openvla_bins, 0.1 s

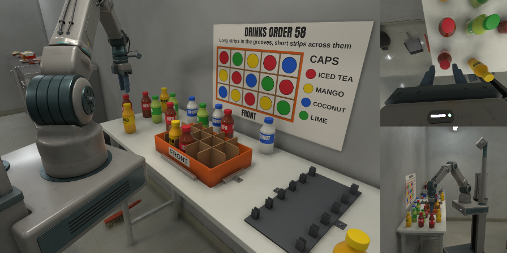R -308 -178 1136, 3 92 39, 63 29 -73, 43. Base. Camera 434, -2 -92 -39

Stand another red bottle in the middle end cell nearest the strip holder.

129 133 129 128 128 128 101 128 128 128
